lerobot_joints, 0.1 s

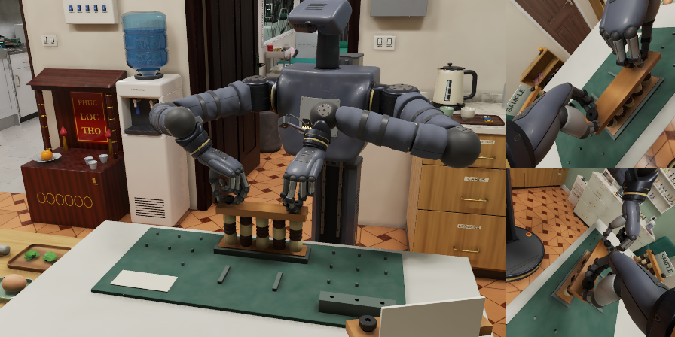R joints 83 34 -73 81 115 -84 -61, 532 -94 152, 0 0 -100, -32 95 1, 24, tips 15 27 124, 24 66 125, 7 66 125, -10 40 66, -21 39 60. L joints 84 36 -76 121 55 -90 72, 499 70 151, 0 -1 -100, -99 15 0, 23, tips 15 -28 124, 24 -66 125, 6 -65 125, -10 -40 66, -21 -39 59. Torso joints 673. Base. Camera 1492 432 630, -85 -40 -35, -43 90 -2
{"right_j1.pos": 83.1, "right_j2.pos": 33.7, "right_j3.pos": -73.1, "right_j4.pos": 81.0, "right_j5.pos": 115.1, "right_j6.pos": -84.1, "right_j7.pos": -61.4, "right_grip.pos": 25, "right_thumb_x.pos": 14.8, "right_thumb_y.pos": 26.7, "right_thumb_z.pos": 124.5, "right_index_x.pos": 23.6, "right_index_y.pos": 66.1, "right_index_z.pos": 125.1, "right_middle_x.pos": 6.6, "right_middle_y.pos": 65.8, "right_middle_z.pos": 125.2, "right_ring_x.pos": -9.8, "right_ring_y.pos": 40.1, "right_ring_z.pos": 65.8, "right_little_x.pos": -21.1, "right_little_y.pos": 39.0, "right_little_z.pos": 59.6, "left_j1.pos": 83.6, "left_j2.pos": 36.0, "left_j3.pos": -76.5, "left_j4.pos": 120.7, "left_j5.pos": 54.9, "left_j6.pos": -89.8, "left_j7.pos": 72.2, "left_grip.pos": 24, "left_thumb_x.pos": 15.0, "left_thumb_y.pos": -27.6, "left_thumb_z.pos": 124.3, "left_index_x.pos": 23.6, "left_index_y.pos": -65.8, "left_index_z.pos": 125.2, "left_middle_x.pos": 6.2, "left_middle_y.pos": -65.2, "left_middle_z.pos": 124.9, "left_ring_x.pos": -9.8, "left_ring_y.pos": -40.4, "left_ring_z.pos": 66.1, "left_little_x.pos": -21.3, "left_little_y.pos": -39.3, "left_little_z.pos": 59.4, "t1.pos": 673.1, "forward.pos": 0.0, "left.pos": 0.0, "turn_left.pos": 0.0}

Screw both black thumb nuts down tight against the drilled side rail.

{"right_j1.pos": 83.9, "right_j2.pos": 37.7, "right_j3.pos": -74.9, "right_j4.pos": 87.8, "right_j5.pos": 111.7, "right_j6.pos": -75.9, "right_j7.pos": -48.2, "right_grip.pos": 22, "right_thumb_x.pos": 15.8, "right_thumb_y.pos": 30.7, "right_thumb_z.pos": 123.5, "right_index_x.pos": 23.6, "right_index_y.pos": 65.3, "right_index_z.pos": 125.1, "right_middle_x.pos": 6.6, "right_middle_y.pos": 64.8, "right_middle_z.pos": 124.2, "right_ring_x.pos": -9.9, "right_ring_y.pos": 40.6, "right_ring_z.pos": 66.5, "right_little_x.pos": -21.1, "right_little_y.pos": 39.1, "right_little_z.pos": 58.6, "left_j1.pos": 82.9, "left_j2.pos": 39.1, "left_j3.pos": -75.5, "left_j4.pos": 120.5, "left_j5.pos": 58.7, "left_j6.pos": -82.1, "left_j7.pos": 59.0, "left_grip.pos": 23, "left_thumb_x.pos": 15.0, "left_thumb_y.pos": -31.6, "left_thumb_z.pos": 123.3, "left_index_x.pos": 23.6, "left_index_y.pos": -65.8, "left_index_z.pos": 124.2, "left_middle_x.pos": 6.2, "left_middle_y.pos": -66.2, "left_middle_z.pos": 124.9, "left_ring_x.pos": -9.8, "left_ring_y.pos": -40.4, "left_ring_z.pos": 65.1, "left_little_x.pos": -21.3, "left_little_y.pos": -39.3, "left_little_z.pos": 58.4, "t1.pos": 673.4, "forward.pos": 0.0, "left.pos": 0.0, "turn_left.pos": 0.0}
